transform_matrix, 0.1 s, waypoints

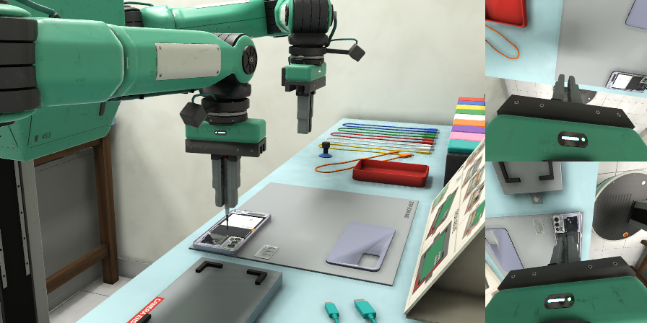R 485 -86 71, 1 0 -100, -99 -12 -1, 8. L 521 198 131, -1 0 -100, -1 -100 0, 8. Base. Camera 807 -786 337, -38 89 -26, 92 39 0
right matrix: 0.120 -0.993 0.005 0.485 -0.993 -0.120 0.001 -0.086 0.000 -0.005 -1.000 0.071; gripper: 0.008
left matrix: 1.000 -0.012 -0.006 0.521 -0.012 -1.000 0.003 0.198 -0.006 -0.003 -1.000 0.131; gripper: 0.008
base: 0.000 0.000 0.000

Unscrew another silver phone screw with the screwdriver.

right matrix: -0.581 -0.814 0.000 0.485 -0.814 0.581 -0.003 -0.086 0.002 -0.001 -1.000 0.071; gripper: 0.000
left matrix: 1.000 -0.013 -0.004 0.521 -0.013 -1.000 -0.002 0.198 -0.004 0.002 -1.000 0.131; gripper: 0.009
